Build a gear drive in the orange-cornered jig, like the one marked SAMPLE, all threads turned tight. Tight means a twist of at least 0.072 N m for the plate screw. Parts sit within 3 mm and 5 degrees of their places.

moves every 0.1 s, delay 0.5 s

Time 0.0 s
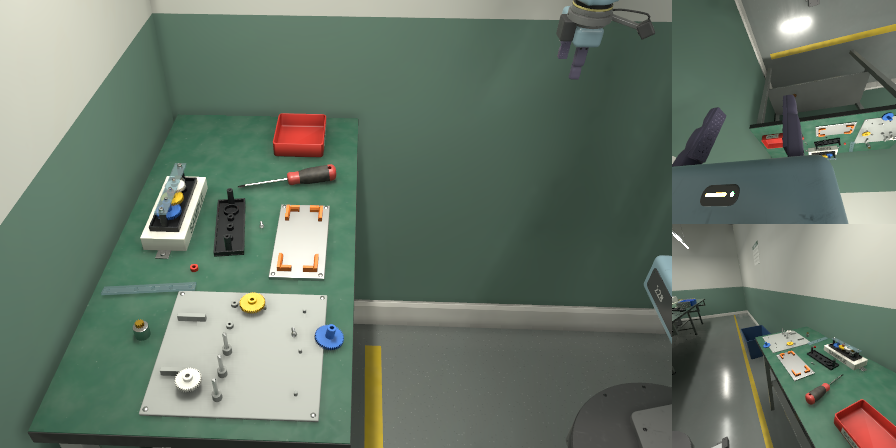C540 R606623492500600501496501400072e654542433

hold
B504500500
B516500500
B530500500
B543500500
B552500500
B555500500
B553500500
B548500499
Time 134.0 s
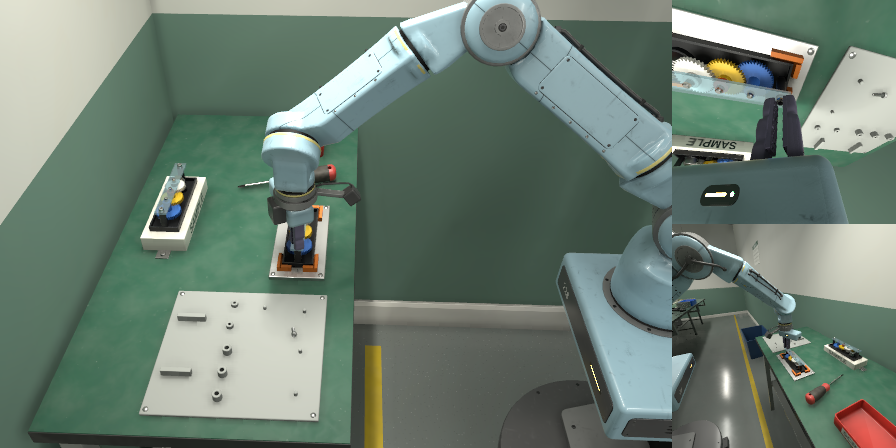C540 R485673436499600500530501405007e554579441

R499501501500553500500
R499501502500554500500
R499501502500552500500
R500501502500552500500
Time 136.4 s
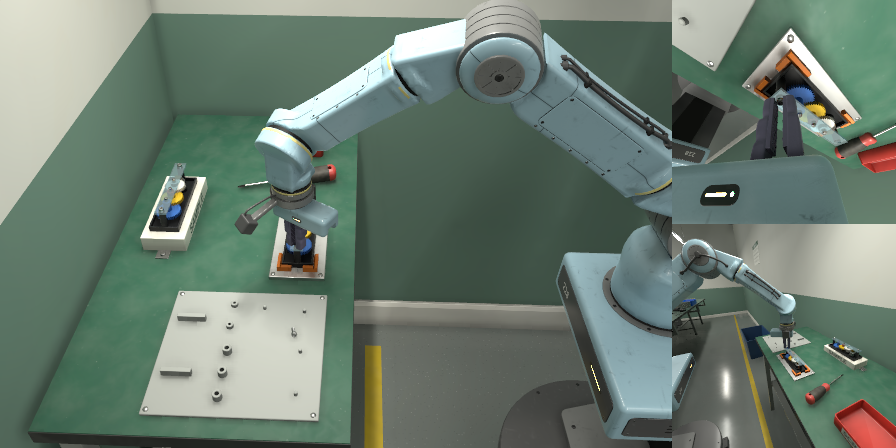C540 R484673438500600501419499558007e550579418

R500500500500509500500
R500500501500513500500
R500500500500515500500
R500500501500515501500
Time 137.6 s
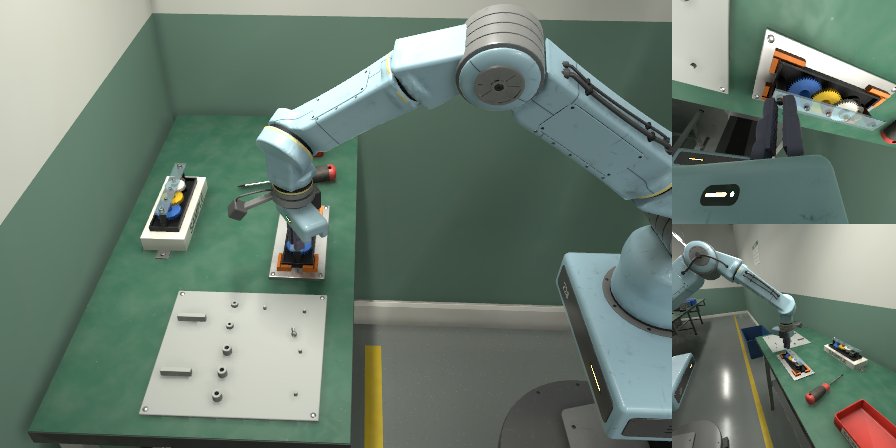C540 R484673438499600501451499587007e550580415

R500500500500500500506
hold
hold
hold
hold
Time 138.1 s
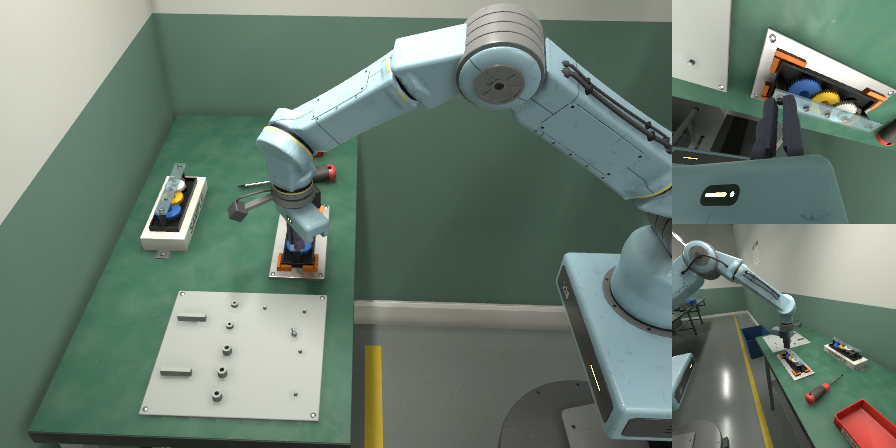C540 R484673438499600501446499584007e550579415

R499499501
hold
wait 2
R500496499500498500500
R500493498499494501500
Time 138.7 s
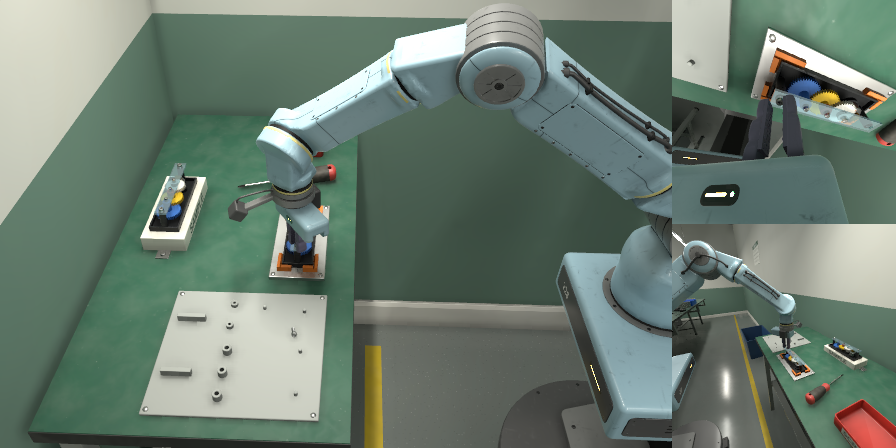C540 R484673438499600501446499584014e550579415

R500492493498485503500
R500493489496475504504
R501497482494464505500
R502502480492457505500
R502504477491453504500
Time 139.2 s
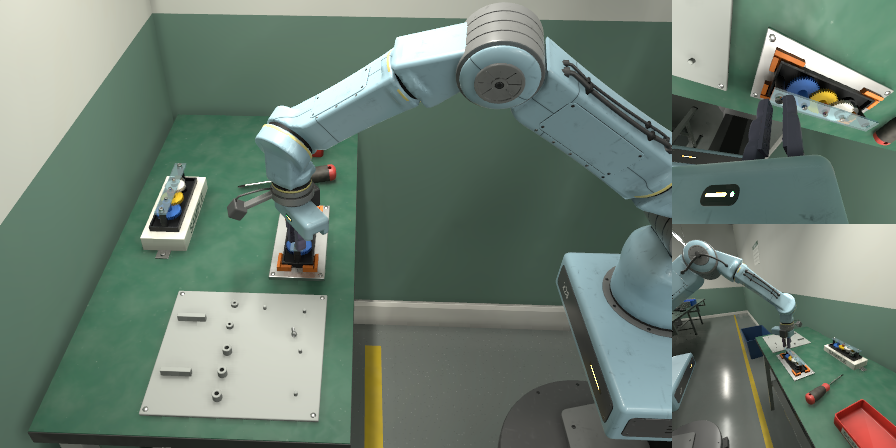C540 R484672438499600501444499583014e550579416

R503504478490453502500
R504504477490452500500
R504505479490453499500
R505504478490453497500
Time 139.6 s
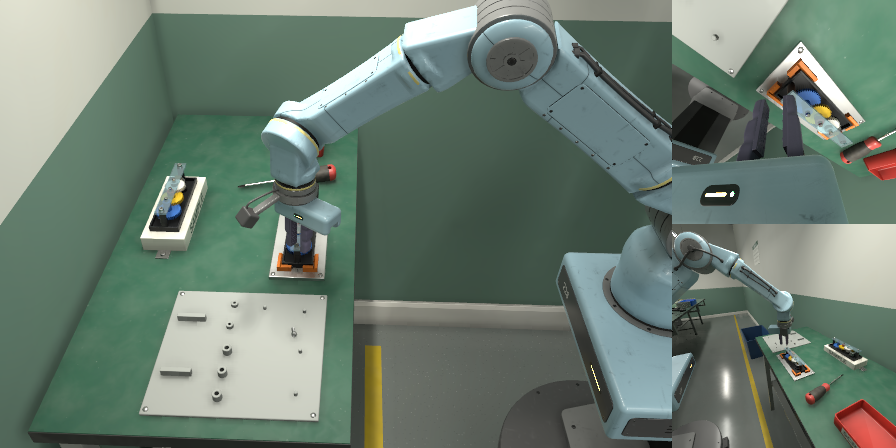C540 R484670431494599490410499543018e554575423

R505504480491454495500
R505504479492452493500
R506504481493453492500
R506504481494453491500
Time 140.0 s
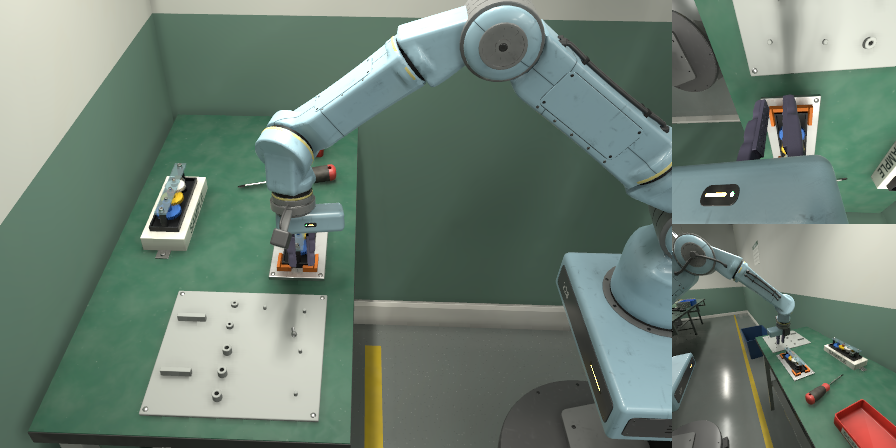C540 R485672421507597475404499472018e551580431

R505504482496453491500
R505505483498452490500
R505504484500452489500
R503504485502453490500
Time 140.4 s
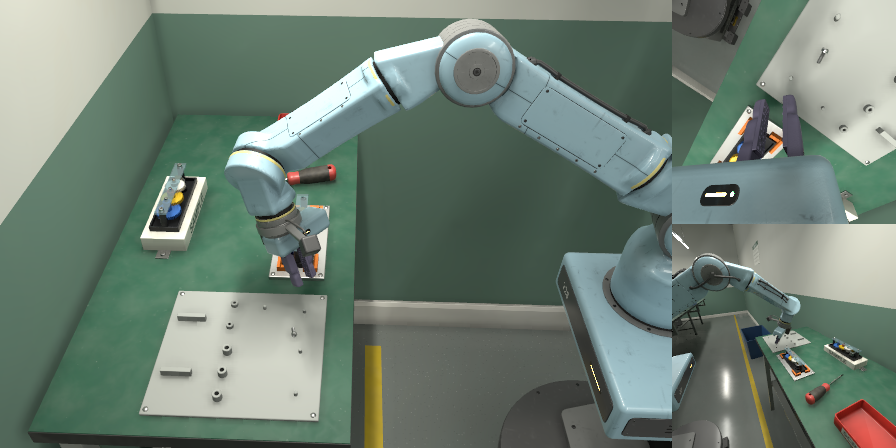C540 R488673412534591478445501416018e543592430

R502503485504453491500
R501503485506452491500
R500503486507453492500
R498503486508453494500e509490468
